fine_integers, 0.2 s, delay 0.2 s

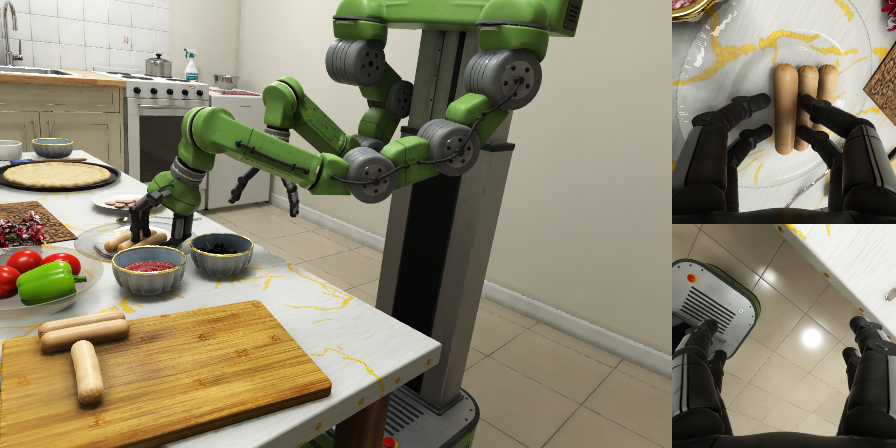R 317 -219 811, 12 -1 -99, 63 -77 9, 126, tips 18 -74 147, 18 74 147, -18 74 147, -18 -74 147. L 620 -173 786, 26 -35 -90, 47 -77 44, 26, tips 18 21 147, 18 -21 147, -18 -20 146, -18 21 146. Camera 1030 688 1151, -69 -65 -31, -71 70 11
31672,-21891,81053,29049,10386,1751,12610,1842,-7382,14668,1842,7363,14674,-1842,7363,14674,-1842,-7363,14674,61983,-17331,78620,26040,7402,2179,2635,1842,2091,14685,1842,-2143,14652,-1842,-2005,14638,-1842,2147,14631

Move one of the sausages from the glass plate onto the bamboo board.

31685,-21894,81041,29039,10383,1759,12610,1842,-7381,14669,1842,7362,14675,-1842,7362,14674,-1842,-7362,14675,61966,-17297,78194,26057,7413,2182,1185,1843,1225,14499,1842,-1158,14475,-1842,-1150,14487,-1842,1199,14491
